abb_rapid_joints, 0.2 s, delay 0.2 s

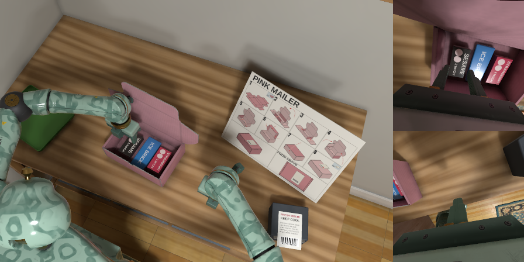R joints 119 70 -101 124 129 -103 90, 425 -294 982, 8 7 -99, -7 -99 -8, 0. L joints 105 24 -101 91 123 -95 89, 526 90 903, 0 -1 -100, -10 -99 1, 43. Torso joints 264. Base. Camera 107 -379 2100, 41 19 -89, 42 -91 0
T_ROB_R: MoveAbsJ [119.0,69.9,-101.4,124.3,129.4,-102.9,90.0], vmax, fine, tool0;
T_ROB_R: g_MoveTo 0.0;
T_ROB_L: MoveAbsJ [104.9,23.6,-101.3,90.6,122.6,-95.5,89.1], vmax, fine, tool0;
T_ROB_L: g_MoveTo 43.2;
Set_torso [264.1];
Set_base [0.0,0.0,0.0];

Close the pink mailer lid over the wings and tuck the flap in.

T_ROB_R: MoveAbsJ [110.9,73.7,-94.0,124.5,121.5,-86.8,58.3], vmax, fine, tool0;
T_ROB_L: MoveAbsJ [103.6,38.6,-92.3,103.8,118.1,-91.5,69.7], vmax, fine, tool0;
T_ROB_L: g_MoveTo 28.5;
